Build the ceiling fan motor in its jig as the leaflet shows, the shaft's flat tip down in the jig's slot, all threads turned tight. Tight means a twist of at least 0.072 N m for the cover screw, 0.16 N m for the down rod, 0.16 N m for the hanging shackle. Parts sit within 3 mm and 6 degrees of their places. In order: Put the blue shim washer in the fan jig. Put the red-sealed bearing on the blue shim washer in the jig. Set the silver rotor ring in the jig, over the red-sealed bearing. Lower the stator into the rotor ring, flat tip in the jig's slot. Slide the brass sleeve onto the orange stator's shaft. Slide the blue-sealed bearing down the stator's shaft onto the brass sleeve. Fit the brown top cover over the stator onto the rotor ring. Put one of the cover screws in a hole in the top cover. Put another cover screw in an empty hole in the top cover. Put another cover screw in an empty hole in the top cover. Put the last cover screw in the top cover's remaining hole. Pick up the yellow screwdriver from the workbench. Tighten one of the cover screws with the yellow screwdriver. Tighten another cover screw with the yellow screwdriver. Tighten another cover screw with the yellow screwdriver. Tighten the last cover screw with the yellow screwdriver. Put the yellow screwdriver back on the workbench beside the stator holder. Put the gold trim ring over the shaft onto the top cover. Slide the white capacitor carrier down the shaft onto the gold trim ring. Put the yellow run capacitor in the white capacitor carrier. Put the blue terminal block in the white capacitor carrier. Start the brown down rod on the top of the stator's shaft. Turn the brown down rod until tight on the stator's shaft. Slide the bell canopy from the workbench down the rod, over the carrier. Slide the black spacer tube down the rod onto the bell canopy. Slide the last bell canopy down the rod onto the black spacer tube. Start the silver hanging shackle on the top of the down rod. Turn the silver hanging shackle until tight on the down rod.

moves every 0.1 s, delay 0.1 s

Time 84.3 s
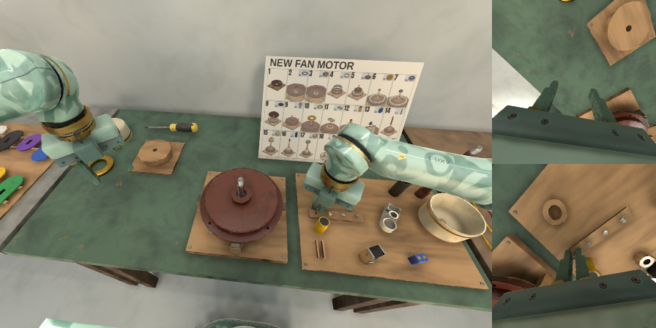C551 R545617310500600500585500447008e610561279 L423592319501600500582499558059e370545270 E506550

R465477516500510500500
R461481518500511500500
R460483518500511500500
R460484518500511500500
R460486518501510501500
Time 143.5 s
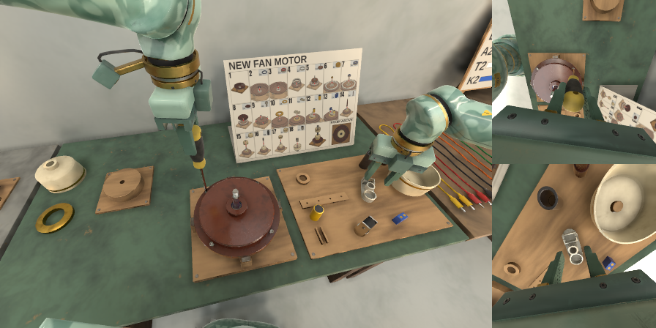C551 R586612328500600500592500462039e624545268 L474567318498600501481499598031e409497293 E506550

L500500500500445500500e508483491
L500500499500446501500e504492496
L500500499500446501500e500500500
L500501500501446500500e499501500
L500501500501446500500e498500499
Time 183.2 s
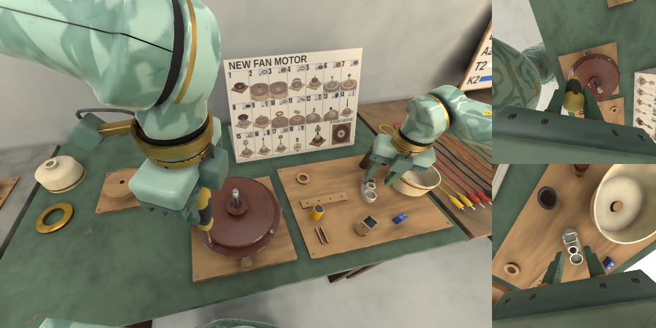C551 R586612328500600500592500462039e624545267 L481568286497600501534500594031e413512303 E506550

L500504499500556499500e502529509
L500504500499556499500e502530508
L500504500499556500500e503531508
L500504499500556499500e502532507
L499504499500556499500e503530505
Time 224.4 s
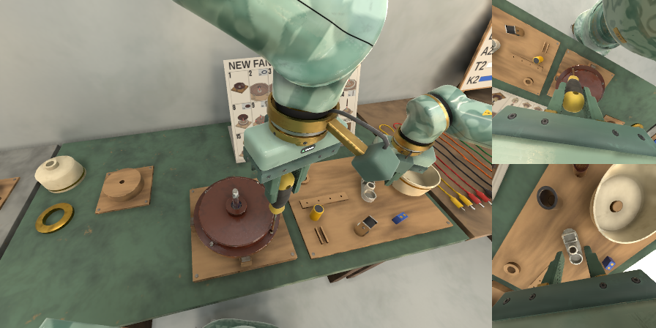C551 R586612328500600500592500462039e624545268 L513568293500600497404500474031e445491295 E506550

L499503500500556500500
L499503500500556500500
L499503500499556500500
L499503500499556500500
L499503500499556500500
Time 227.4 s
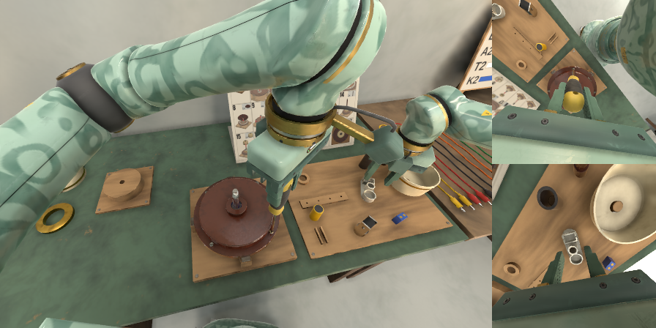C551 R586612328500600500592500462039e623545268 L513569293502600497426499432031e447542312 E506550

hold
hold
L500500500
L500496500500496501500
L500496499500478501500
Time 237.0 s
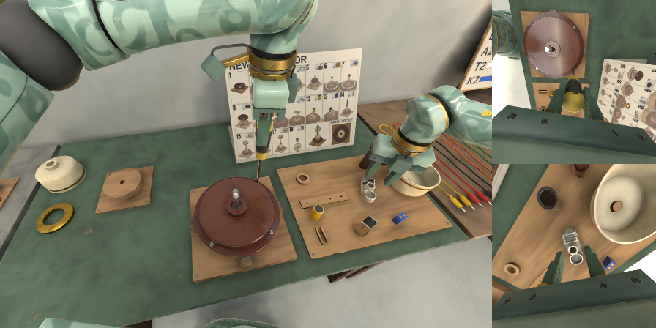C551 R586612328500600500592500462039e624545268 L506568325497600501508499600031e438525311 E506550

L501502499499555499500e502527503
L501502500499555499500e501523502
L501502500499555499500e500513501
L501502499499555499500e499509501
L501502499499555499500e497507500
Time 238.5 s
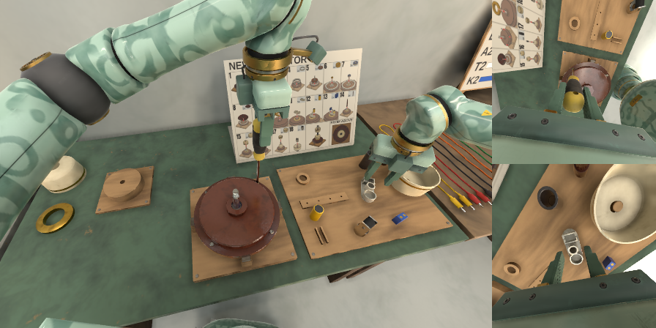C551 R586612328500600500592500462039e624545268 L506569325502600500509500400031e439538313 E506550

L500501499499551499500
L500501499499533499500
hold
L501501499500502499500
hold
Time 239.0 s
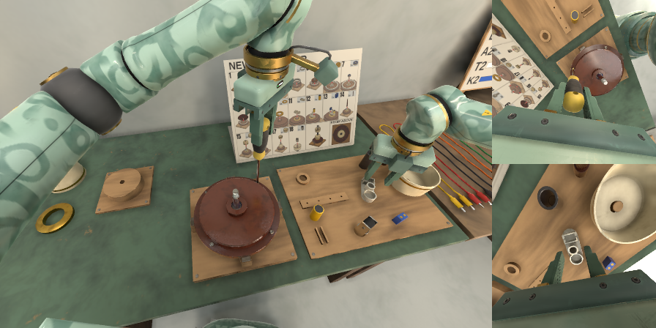C551 R586612328500600500592500462039e624545268 L506569325501600498444499417031e441543312 E506550

hold
L499498499
L497495499500497499500
L498496500500478499500
L499499500500458500500
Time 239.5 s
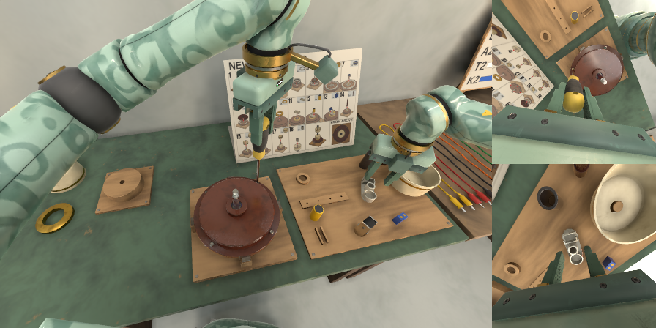C551 R586612328500600500592500462039e624545267 L506568325502600498445499416031e440542312 E506550

L500500500500447500500
L500500500500446500500
L500500500500446500500
L499500500501445500500
L499500500501445500500
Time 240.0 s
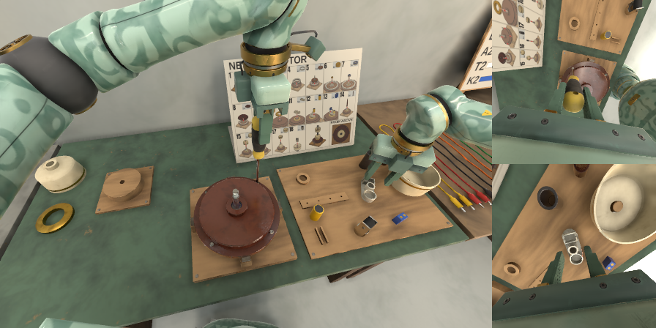C551 R586612328500600500592500462039e624545268 L506567325503600500529499404031e436532312 E506550

L500501500500446500500
L500501500500446500500
L499500500500445500500
L499500500500445500500
L499500500500445500500
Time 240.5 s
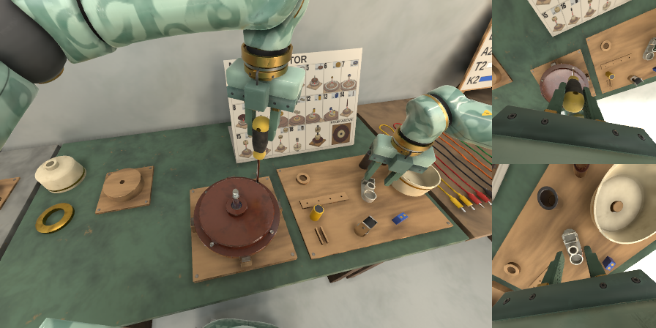C551 R586612328500600500592500462039e624545267 L506567325502600503598499481031e435517309 E506550

L499500499500446501500
L499500499501446501500
L499501499501446500500
L499500499500445500500
L499500499500445500500
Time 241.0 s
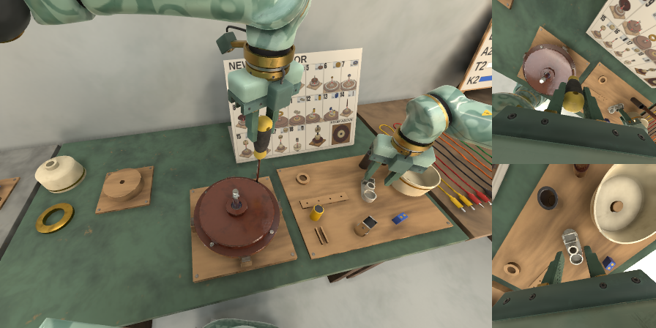C551 R586612328500600500592500462039e624545268 L506567325499600503577499564031e437508306 E506550

L500500500500445500500
L500500499501446500500
L499500499500445500500
L499500498500445500500e506490494
L500500499500446500500e501500500
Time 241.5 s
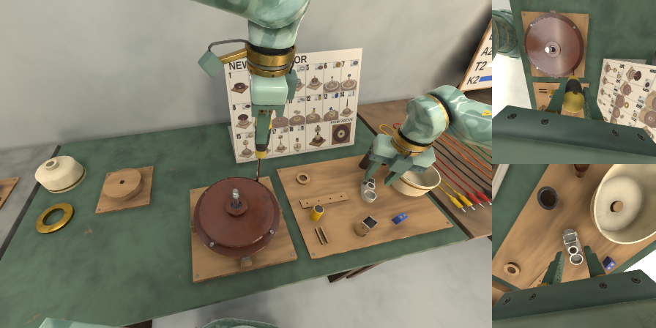C551 R586612328500600500592500462039e624545268 L505567325498600500478499598031e441497300 E506550

L500501499500446501500e501503502
L500501499500445500500e499503502
L501500499501445500500e498503502
L500500499501446500500e498500500
L500500499500445500500e497500500
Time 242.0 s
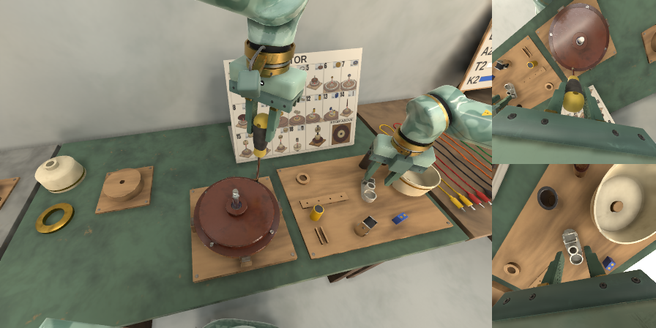C551 R586612328500600500592500462039e624545268 L506567325498600498411499545031e441498301 E506550

L500501499500445500500e497500500
L501501499500445500500e497500500
L501500499501446500500e498498499
L501500499501445500500
L500500500501449500500
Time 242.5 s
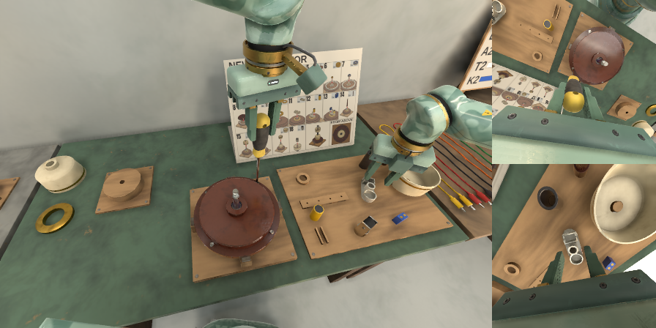C551 R586612328500600500592500462039e624545267 L506567325501600497413499451031e440498301 E506550

L500500500500467500500
hold
L499501500500498500500
hold
L500501499
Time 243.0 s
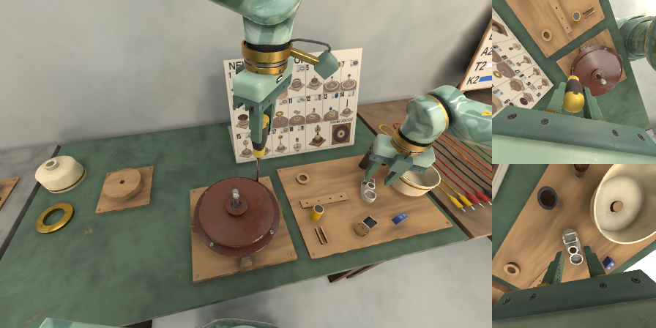C551 R586612328500600500592500462039e624545267 L506567325502600498447499415031e441494298 E506550

L500503499
L500506499
L500507499
L500505499500503500500
L499503499500521500500
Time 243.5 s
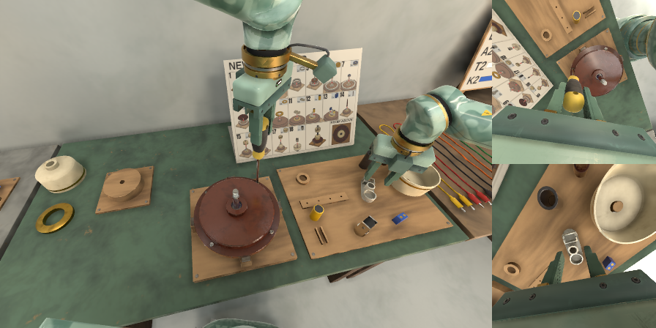C551 R586612328500600500592500462039e624545268 L506568325502600498446500416031e441495298 E506550

L499503499500542500500
L499503500499553500500
L499503500499555500500
L499503499499556500500
L499503499500556500500
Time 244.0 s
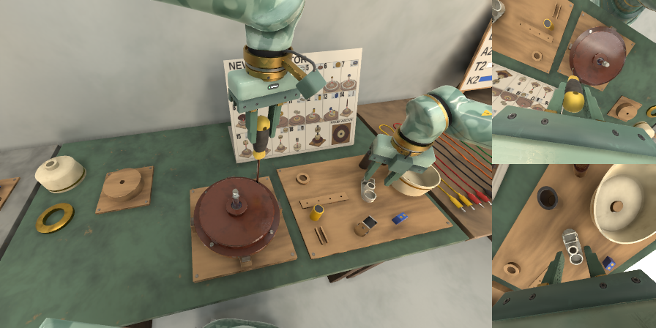C551 R586612328500600500592500462039e624545268 L506568325500600497403499477031e438504304 E506550

L499503500499556500500
L499503500499556500500
L499503500499556500500
L499503500499555500500
L499503500499556500500
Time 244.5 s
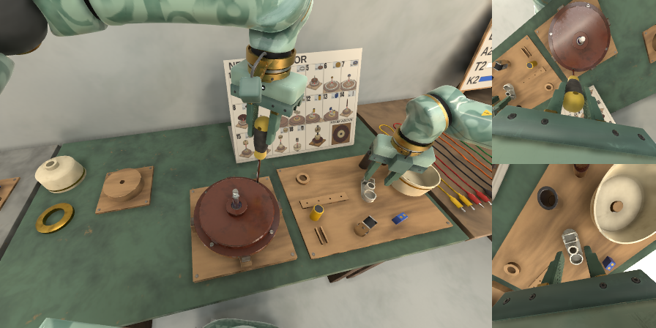C551 R586612328500600500592500462039e624545268 L506568325497600499421499562031e437513308 E506550

L499503500499556500500
L499503500499556500500
L499503500499555500500e500528506
L500503500499555499500
L500503500499556499500
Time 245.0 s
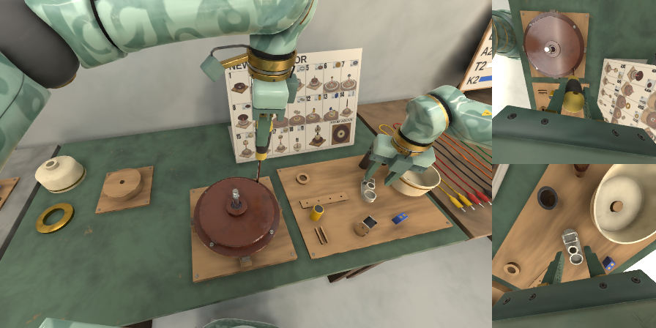C551 R586612328500600500592500462039e624545268 L505568325497600501508499600031e437525311 E506550

L500503499500556499500
L500503499500556499500
L501503500499556500500
L501503500499555500500e500511500
L500503499499555499500e498506500
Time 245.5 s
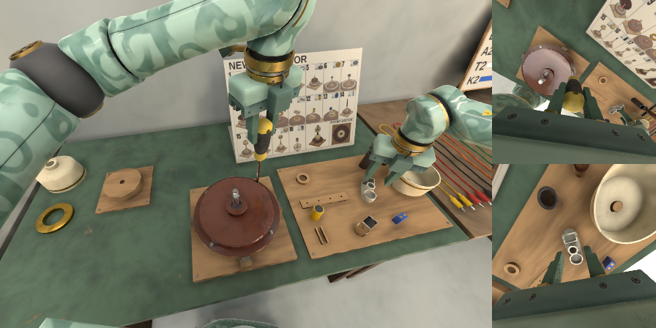C551 R586612328500600500592500462039e624545267 L506569326499600503592500539031e439536312 E506550

L500503499500556499500e497505500
L500503499499556500500e497503500
L500504499499555500500e498504500
L500504499499555500500e499505500
L500504498500556500500e499503500
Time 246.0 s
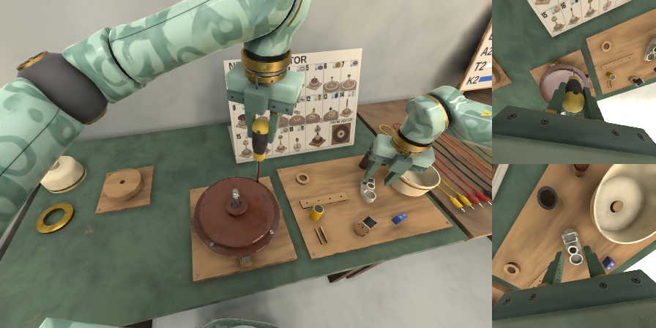C551 R586613328500600500592500462039e623545268 L506569326502600503589499453031e437538313 E506550

L500504499499556500500e500501500
L500504499499555500500e500500500
L499504499499555500500e500501500
L499504498500556500500
L499504499500556501500
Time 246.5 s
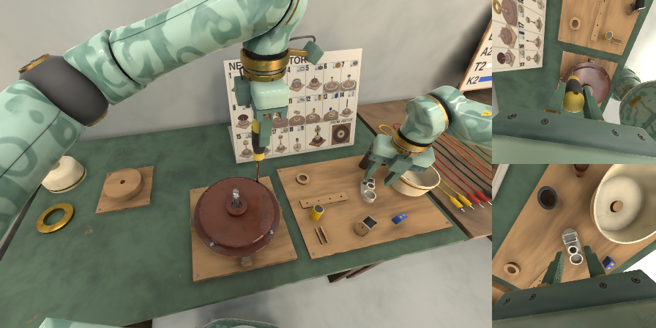C551 R586612328500600500592500462039e624545268 L506569325503600500510500401031e437539313 E506550

L500504499499552501500
L499504500499533500500
L499504499500513499500
L499504499500503499500
hold
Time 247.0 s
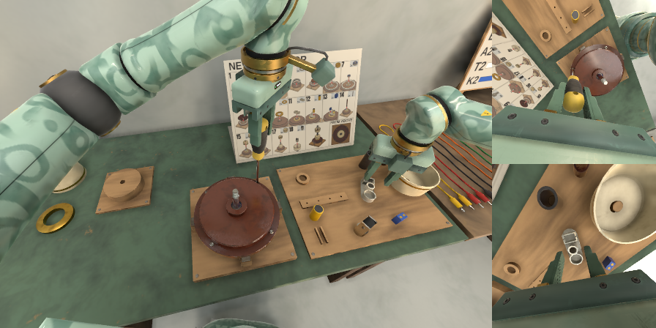C551 R586612328500600500592500462039e624545268 L506569325502600499444500417031e440544313 E506550

L500503500
L500500500
L500496500500496501500
L500496499500478501500
L500498499500458500500
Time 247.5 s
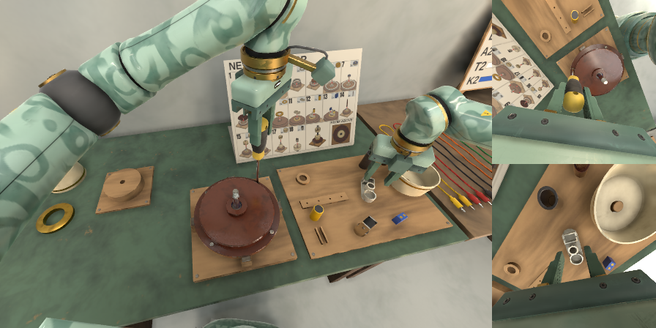C551 R586612328500600500592500462039e624545267 L505568325502600498445499416031e440543312 E506550

L500500500500448500500e492484500
L500500501500446500500
L500500500501446500500
L500500500501445500500
L499500500500445500500
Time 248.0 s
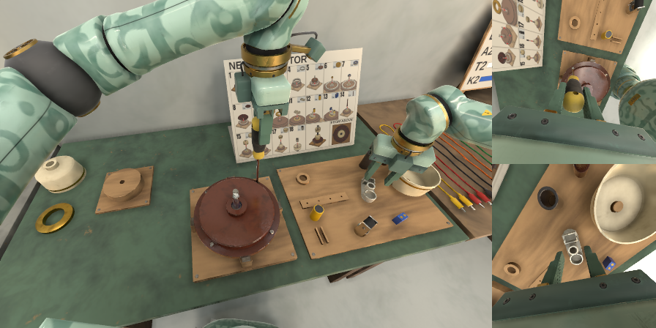C551 R586612328500600500592500462039e624545267 L506567325502600500538500408031e436531312 E506550

L499500500500445500500
L499500500500446500500
L499501499500446500500
L499501499500445500500
L499500500501445501500
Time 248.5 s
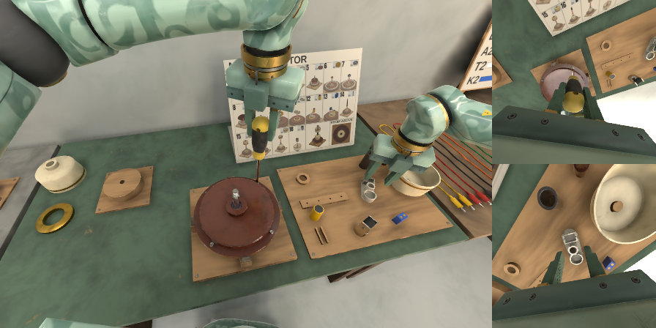C551 R586612328500600500592500462039e624545268 L506568325502600502598499481031e435519310 E506550

L500500500501446501500
L500500500500446500500
L499500499500445500500
L499500499500445500500
L499500499501445500500
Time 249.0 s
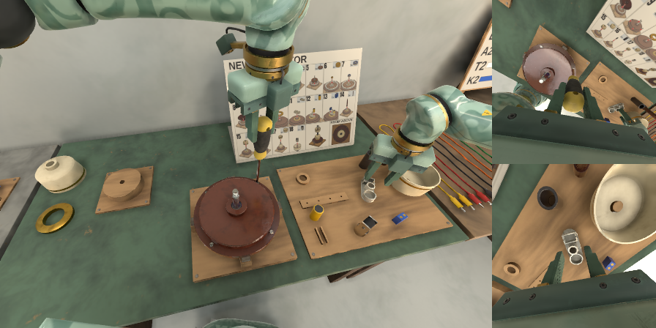C551 R586612328500600500592500462039e624545267 L506567325499600502577499564031e436509306 E506550

L499500499501446500500
L499500499500446500500
L500501499500445500500
L500501499500445500500e507488493
L500500499501446500500e503498499
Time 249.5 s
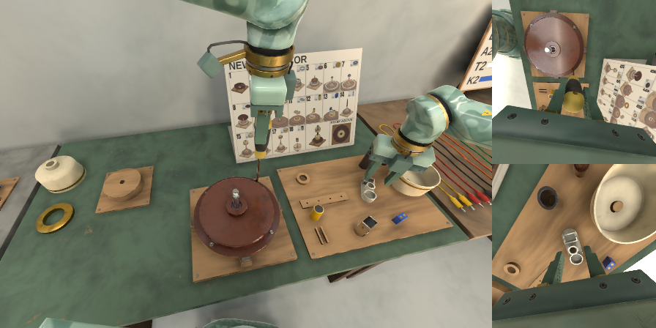C551 R586612328500600500592500462039e624545268 L506567325498600500488499599031e440498301 E506550

L500500499500446500500e501500500
L500501499500445500500e501499499
L500500499500445500500e500500500
L500500499500445500500e499501501
L500500499500445500500e497501501
